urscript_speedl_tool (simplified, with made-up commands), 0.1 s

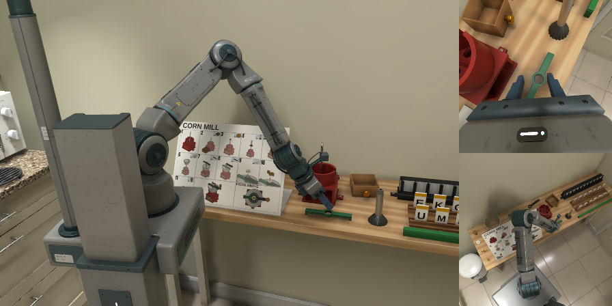R 272 673 1123, 57 82 10, 18 0 -98, 48. Base. Camera 727, -3 39 92, 100 6 0

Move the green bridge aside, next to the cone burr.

speedl(in_tool([-0.018, 0.030, 0.076, 0.00, 0.00, 0.00]), a=5)
rq_move(143)
set_base([0.000, 0.000, 0.00])
